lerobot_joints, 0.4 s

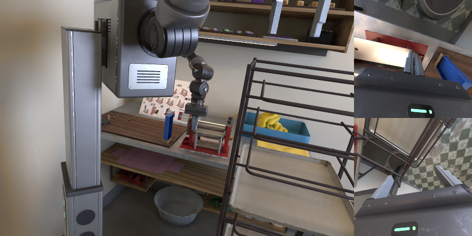R joints 8 140 21 125 -77 56 138, 301 -413 1451, 0 0 -100, 0 -100 0, 110. L joints 87 24 -123 104 -56 -10 -144, 462 196 959, 0 -2 -100, -75 66 -1, 2. Torso joints 925. Base. Camera -226 -862 1423, 46 83 -32, 89 -45 10
{"right_j1.pos": 8.5, "right_j2.pos": 139.6, "right_j3.pos": 20.8, "right_j4.pos": 124.9, "right_j5.pos": -76.6, "right_j6.pos": 55.8, "right_j7.pos": 137.9, "right_grip.pos": 100, "left_j1.pos": 87.1, "left_j2.pos": 24.1, "left_j3.pos": -123.4, "left_j4.pos": 103.6, "left_j5.pos": -55.6, "left_j6.pos": -10.1, "left_j7.pos": -144.4, "left_grip.pos": 2, "t1.pos": 925.4, "forward.pos": 0.0, "left.pos": 0.0, "turn_left.pos": 0.0}

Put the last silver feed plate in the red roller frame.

{"right_j1.pos": 8.5, "right_j2.pos": 139.6, "right_j3.pos": 20.9, "right_j4.pos": 124.9, "right_j5.pos": -76.6, "right_j6.pos": 55.8, "right_j7.pos": 138.0, "right_grip.pos": 100, "left_j1.pos": 85.4, "left_j2.pos": 23.8, "left_j3.pos": -123.8, "left_j4.pos": 102.0, "left_j5.pos": -54.5, "left_j6.pos": -11.0, "left_j7.pos": -145.6, "left_grip.pos": 0, "t1.pos": 925.5, "forward.pos": 0.0, "left.pos": 0.1, "turn_left.pos": 0.0}
